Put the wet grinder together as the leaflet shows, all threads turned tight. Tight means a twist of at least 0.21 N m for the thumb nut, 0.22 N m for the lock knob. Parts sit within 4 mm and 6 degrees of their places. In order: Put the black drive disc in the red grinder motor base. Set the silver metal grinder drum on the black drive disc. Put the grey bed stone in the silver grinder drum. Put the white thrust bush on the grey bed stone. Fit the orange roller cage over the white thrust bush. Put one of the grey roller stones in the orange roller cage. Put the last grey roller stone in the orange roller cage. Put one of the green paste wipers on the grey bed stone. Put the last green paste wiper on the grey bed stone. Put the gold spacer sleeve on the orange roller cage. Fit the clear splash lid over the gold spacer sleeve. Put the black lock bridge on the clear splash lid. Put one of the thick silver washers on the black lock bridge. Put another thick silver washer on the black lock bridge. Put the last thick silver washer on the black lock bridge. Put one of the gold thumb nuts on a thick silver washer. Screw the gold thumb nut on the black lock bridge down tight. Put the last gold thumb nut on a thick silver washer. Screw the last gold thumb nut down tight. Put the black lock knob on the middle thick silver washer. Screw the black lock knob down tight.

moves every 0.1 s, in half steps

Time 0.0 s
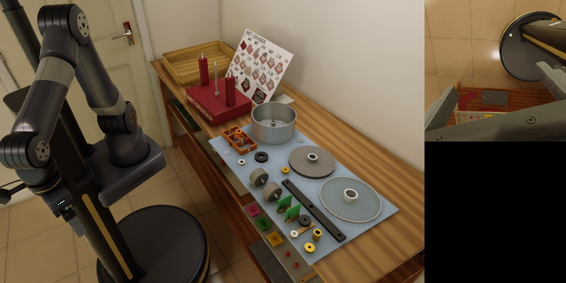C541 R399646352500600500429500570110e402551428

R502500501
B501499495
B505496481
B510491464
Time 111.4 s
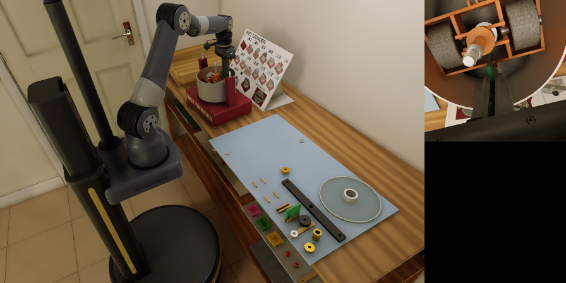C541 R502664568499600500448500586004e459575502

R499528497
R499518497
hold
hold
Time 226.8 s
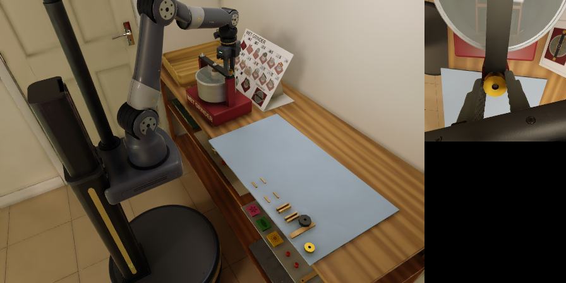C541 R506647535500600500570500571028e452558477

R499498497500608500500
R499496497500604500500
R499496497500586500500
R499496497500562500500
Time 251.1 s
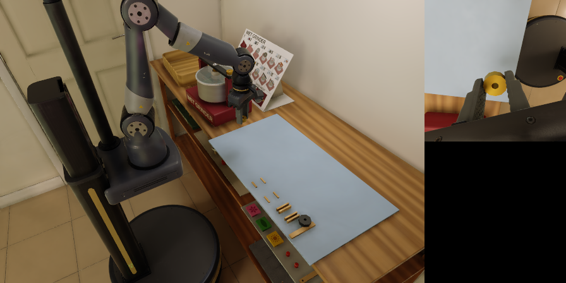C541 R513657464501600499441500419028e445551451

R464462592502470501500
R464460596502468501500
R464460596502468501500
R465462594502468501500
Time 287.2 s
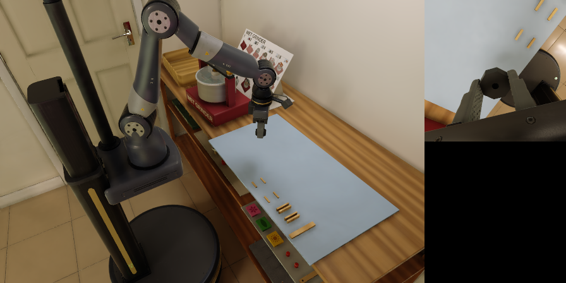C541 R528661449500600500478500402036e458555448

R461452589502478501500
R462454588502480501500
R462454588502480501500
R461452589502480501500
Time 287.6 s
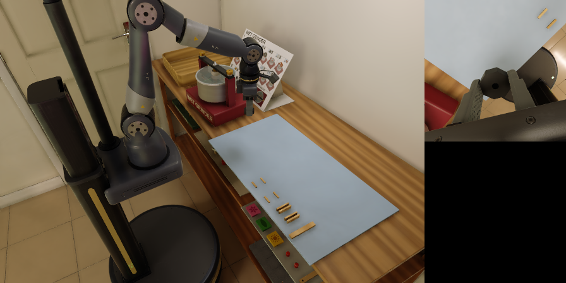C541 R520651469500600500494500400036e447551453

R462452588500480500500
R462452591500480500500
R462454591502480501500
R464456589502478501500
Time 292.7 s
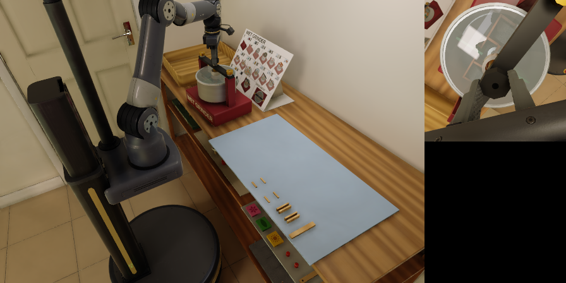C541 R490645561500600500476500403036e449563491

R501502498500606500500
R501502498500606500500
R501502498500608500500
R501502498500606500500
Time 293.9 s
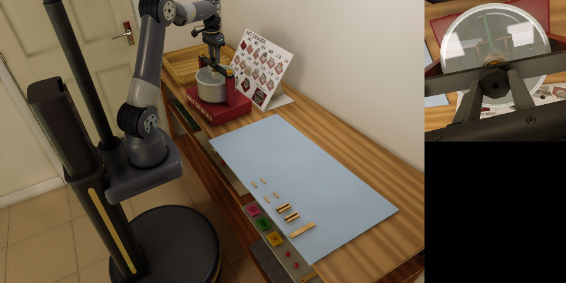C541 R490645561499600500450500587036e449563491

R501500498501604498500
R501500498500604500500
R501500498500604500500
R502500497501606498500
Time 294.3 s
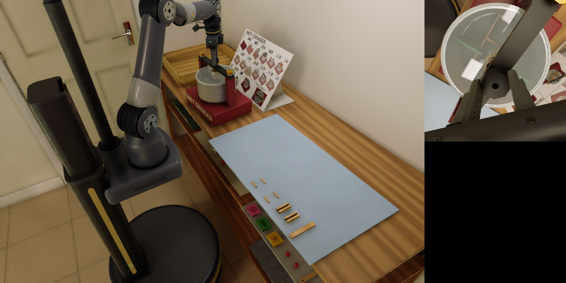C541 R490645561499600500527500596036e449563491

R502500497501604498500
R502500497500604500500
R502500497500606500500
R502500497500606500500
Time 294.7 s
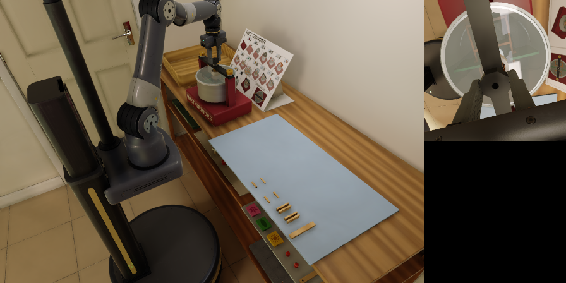C541 R490645562499600500587500549036e449563491

R502500497500600500500
R502500497500582500500
R502500497500556500510
R501500496500510500509
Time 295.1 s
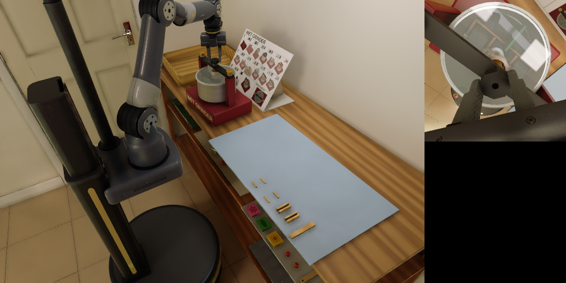C541 R490645561500600500600500490039e449563491

R499500497500464500500
R498498499500426500500
R498498499500404500500
R499498497500394500500
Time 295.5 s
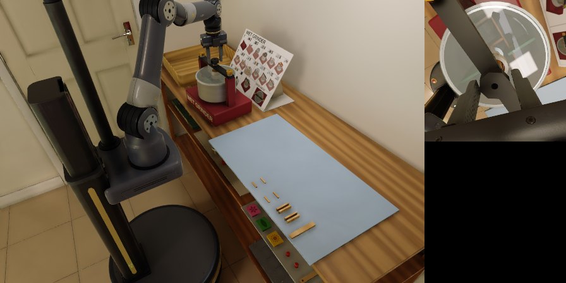C541 R490645562499600500593501537045e449563491

R499498497500392500500
R499498497500394500500
R499498497500394500500
R499498497500394500500
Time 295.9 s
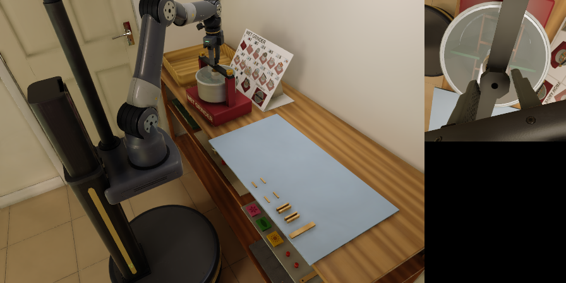C541 R490645561500600500538500593045e449563491

R499498497500394500500
R499498497500394500500
R499498497500392500500
R499498497500392500500
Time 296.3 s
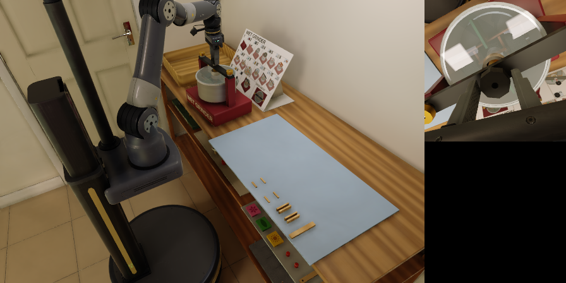C541 R490645561500600500459500591045e449563491

R499500497500394500500
R499500497500394500500
R499498497500392500500
R499498497500392500500
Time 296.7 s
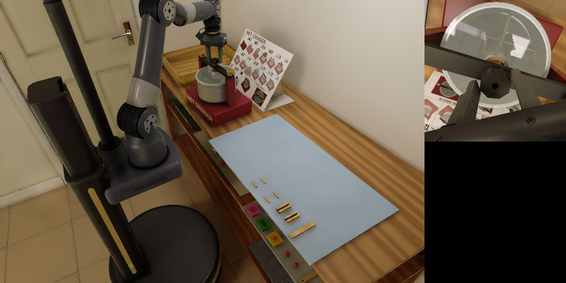C541 R490645561500600500405500533045e449563491

R499498497500394500500
R499498497500392500500
R501498498500394500500
R501498498500392500500
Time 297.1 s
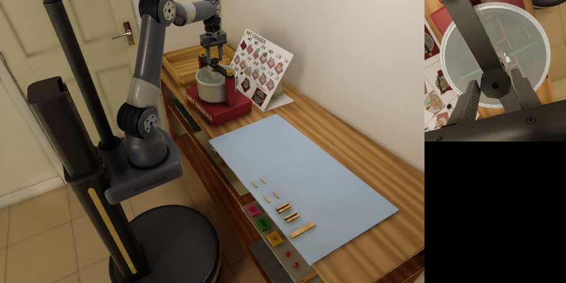C541 R490645562500600500411500455045e449563491

R499498497500394500500
R499498497500394500500
R499498497500396500500
R499500497500414500500
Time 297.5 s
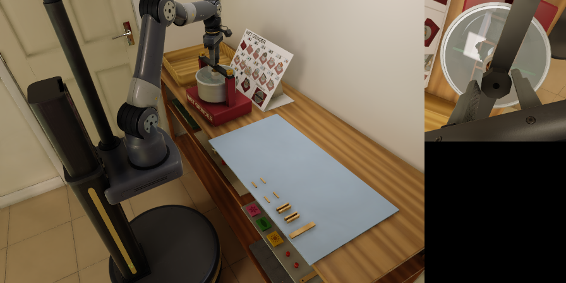C541 R490645562500600500470500405045e449563491

R499500497500438500500
R499498497500468500500
R499498497500490500500
hold
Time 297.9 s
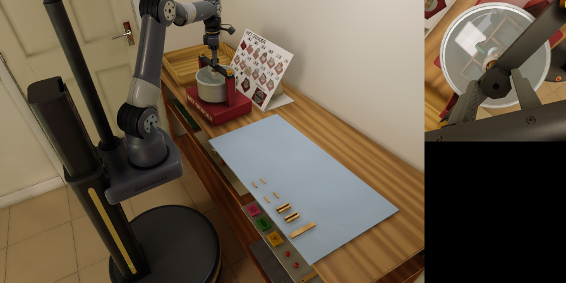C541 R490645562500600500499500400045e449563491

hold
R499498497500524500460
R499498497501550498460
R499498497501574498460
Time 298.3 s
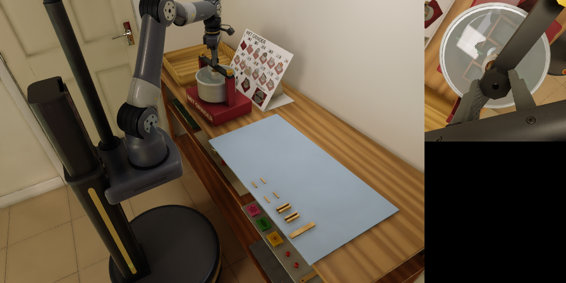C541 R490645561500600500481500402037e449563491

R499498497502596501500
R499498497502606501500
R501498498500608500500
R501498498500608500500
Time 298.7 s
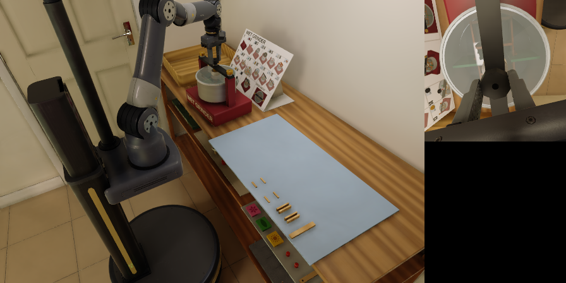C541 R490645561499600500419499442036e449563491

R501498498501608498500
R501498498501606498500
R501498498500606500500
R501498498501608498500
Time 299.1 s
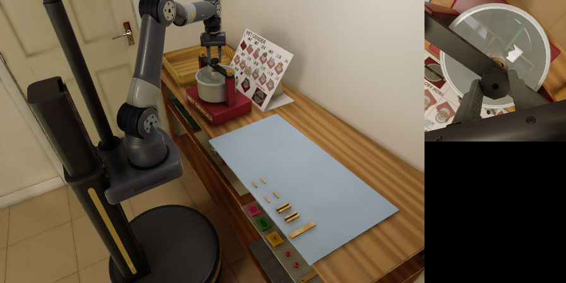C541 R490645561499600500402499519036e449563491

R501498498501606498500
R501498498500608500500
R501498498500608500500
R501498498500606500500
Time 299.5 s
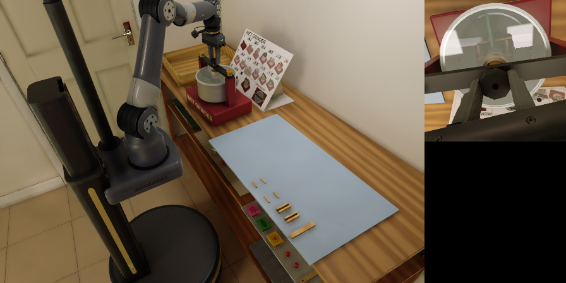C541 R490645561499600500445500584036e449563491

R501498498500608500500
R501498498500608500500
R502498497500608500500
R502498497500608500500
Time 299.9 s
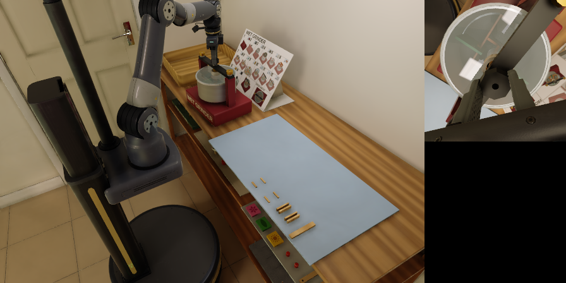C541 R490645561499600500523500597036e449563491

R502498497500608500500
R502498497500606500500
R502496497500608500500
R502496497500606500500
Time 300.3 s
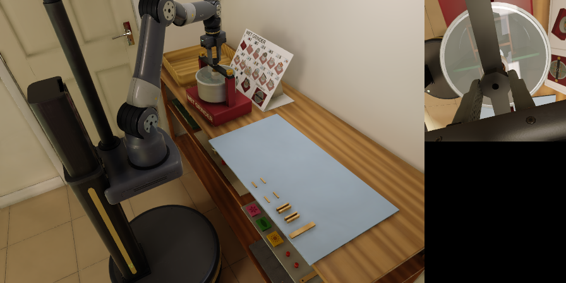C541 R490645562500600500586500550036e449563491

R502496497500604500500
R502496497500586500500
R501496496500558500510
R501496496500510500509
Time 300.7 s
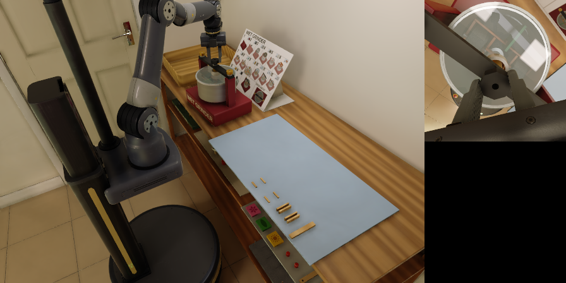C541 R490645562500600500600500490036e449563491

R501496496500464500500
R499498497500426500500
R498500499500404500500
R499500497500396500500
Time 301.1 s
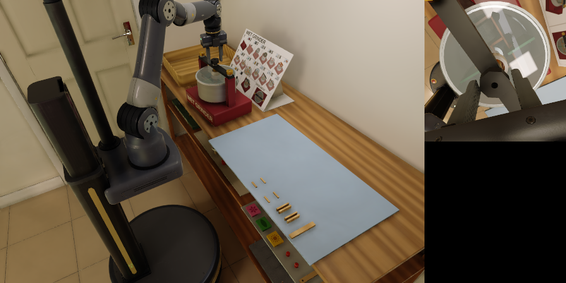C541 R490645561500600500593500536045e449563491

R499498497500392500500
R499498497500392500500
R499498497500392500500
R499498497500394500500
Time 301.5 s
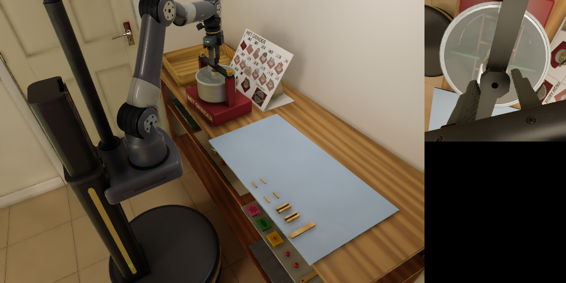C541 R490645561500600500538500593045e449563491

R499498497500392500500
R499498497500394500500
R499498497500394500500
R499498497500392500500
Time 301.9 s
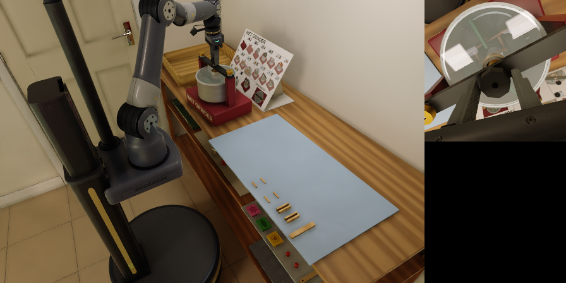C541 R490645561500600500459500591045e449563491

R499498497500392500500
R501498498500394500500
R501498498500392500500
R499500497500394500500
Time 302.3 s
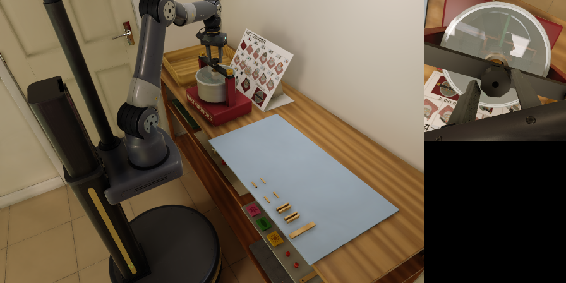C541 R490645562500600500406500533045e449563491

R499500497500394500500
R499498497500392500500
R499498497500394500500
R499498497500392500500
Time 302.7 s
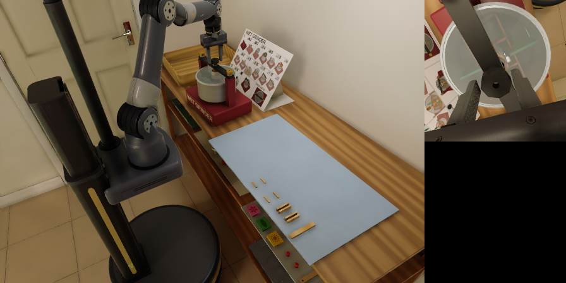C541 R490645562499600500411499455045e449563491

R499498497500392500500
R499498497500394500500
R499498497500396500500
R499500497501416498500
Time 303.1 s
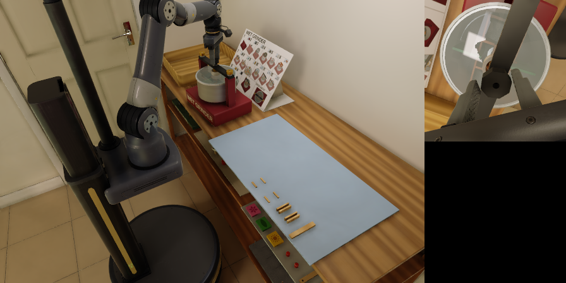C541 R490645562499600500470499405045e449563491

R499500497501442498460
R499498497500490500460
R499496497500536500460
R499498497500574500463
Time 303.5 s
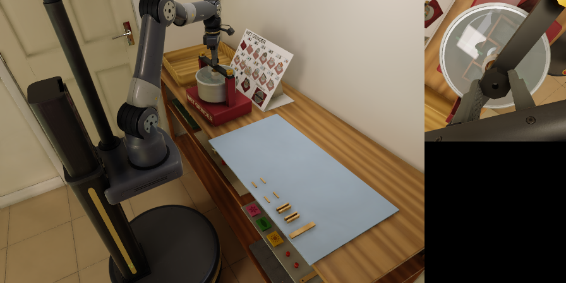C541 R490645561500600500482500402036e449563491

R499498497500598500500
R499498497500606500500
R501498498500608500500
R501498498501608498500
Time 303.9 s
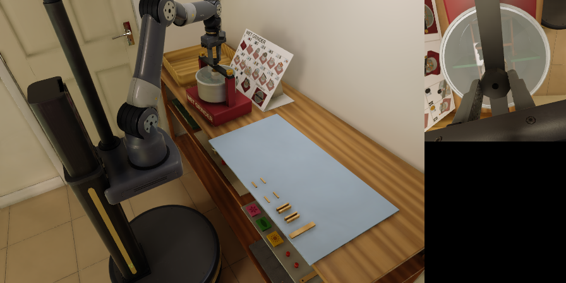C541 R490645561500600499419499442036e449563491

R501498498501608498500
R501498498501608498500
R501498498501608498500
R501496498501608498500
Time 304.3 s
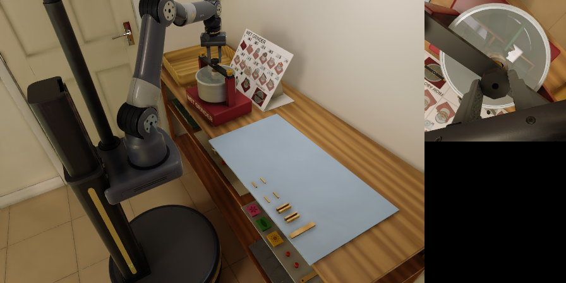C541 R490645561499600500402499519036e449563491

R501496498501610498500
R501496498501608498500
R501496498501608498500
R501496498501608498500
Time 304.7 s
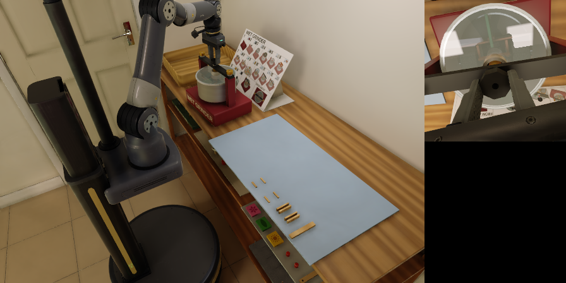C541 R490645561499600500447500585036e449563491

R501496498500608500500
R501496498500608500500
R502496497500606500500
R502496497500610500500
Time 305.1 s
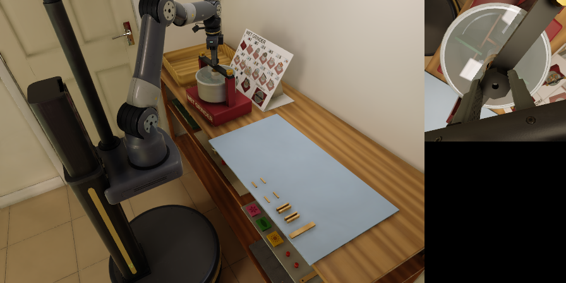C541 R490645561499600500524500597036e449563491

R502496497500610500500
R502496497500606500500
R502496497500608500500
R502496497500608500500
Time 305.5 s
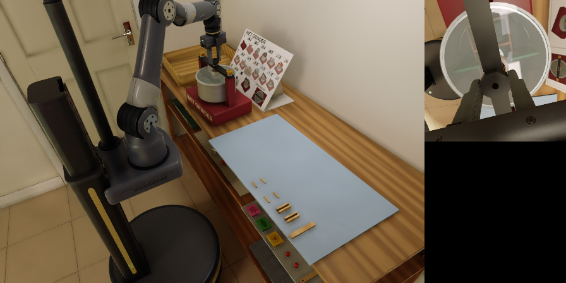C541 R490645562500600500587500548036e449563491

R502496497500604500500
R502496497500586500500
R501496496500562500500
R501496496500534500500
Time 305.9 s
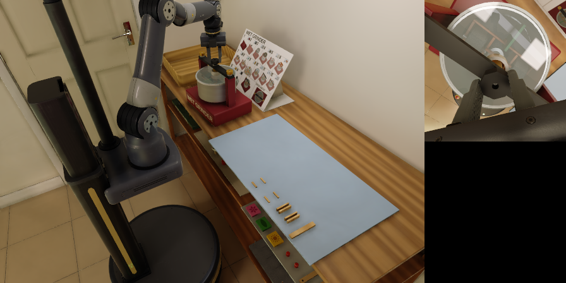C541 R490645562500600500599500487036e449563491

hold
hold
R501496496500476500510
R501496496500450500509
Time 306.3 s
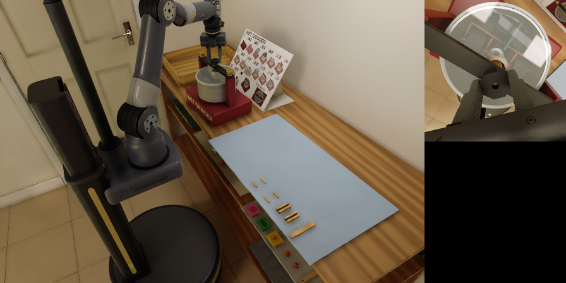C541 R490645562500600500599500488038e449563491

R499496497500424500500
R498498499500404500500
R499500497500396500500
R499500497500394500500
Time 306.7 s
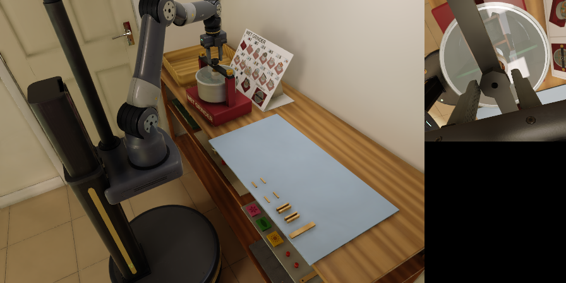C541 R490645561500600500586500552045e449563491

R499498497500392500500
R499498497500394500500
R499498497500394500500
R499498497500392500500
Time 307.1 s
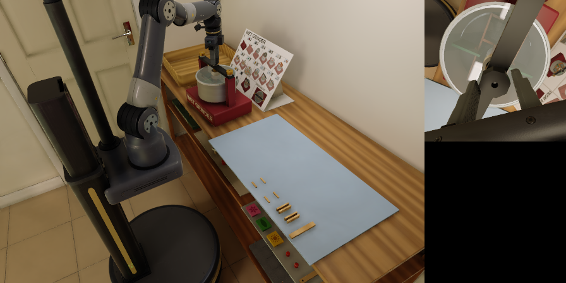C541 R490645561500600500522500598045e449563491

R499498497500392500500
R499498497500394500500
R499498497500394500500
R499500497500392500500
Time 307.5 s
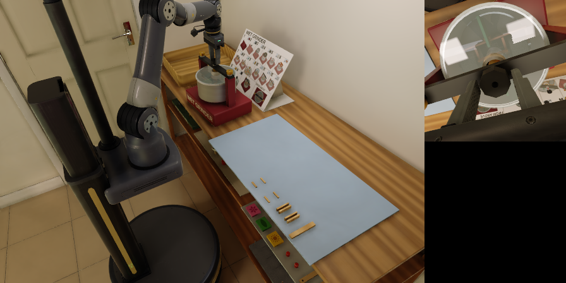C541 R490645562499600500444500583045e449563491

R499500497500394500500
R499498497500394500500
R499498497500394500500
R499498497500392500500
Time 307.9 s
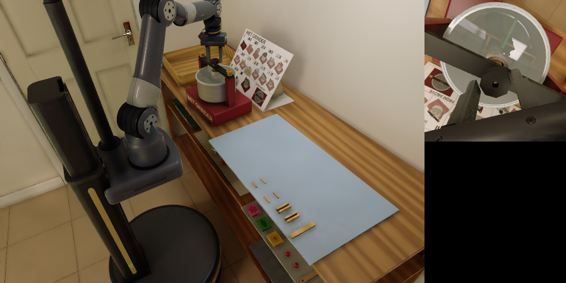C541 R490645562499600500402499518045e449563491

R499498497500392500500
R499498497501394498500
R499498497501394498500
R499498497500394500500
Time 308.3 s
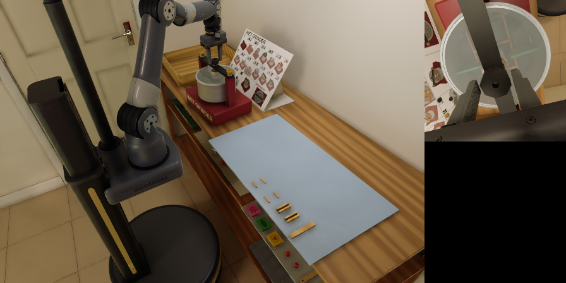C541 R490645561500600500419500441045e449563491

R499498497500392500500
R499498497500392500500
R499498497500394500500
R501498498500392500500
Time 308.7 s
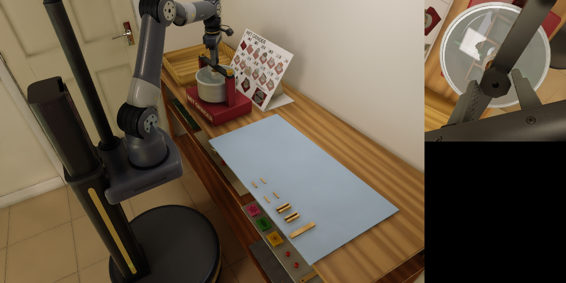C541 R490645562500600500486500401045e449563491

R499498497500392500500
R499500497500398500500
R499500497500418500500
R499498497500444500460
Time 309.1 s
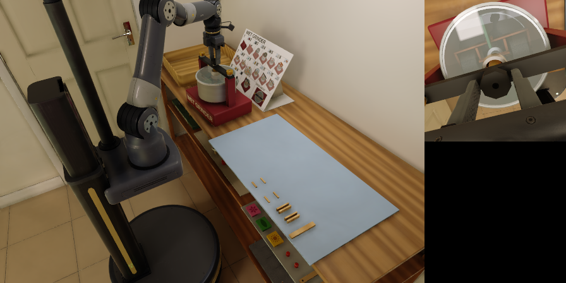C541 R490645562500600500556500417045e449563491

R499498497500488500460
R499498497501534498460
R499498497501572498490
R499498497500596500490
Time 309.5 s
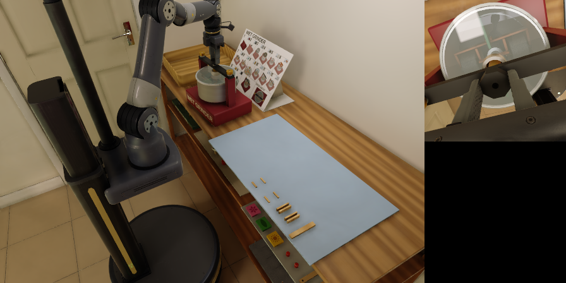C541 R490645561500600500541500409036e449563491

R499498497502606501490
R499498497500608500500
R499498497500606500500
R499498497500606500500
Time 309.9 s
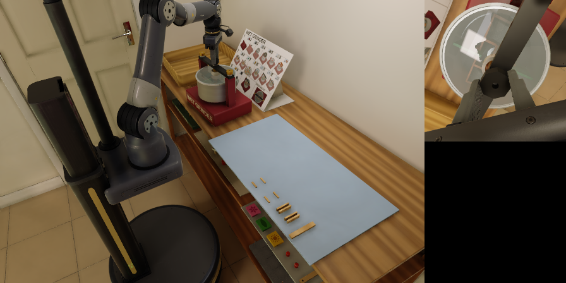C541 R490645561500600499463499407036e449563491

R499498497500606500500
R501498498501606498500
R501498498501606498500
R500498500501606498500
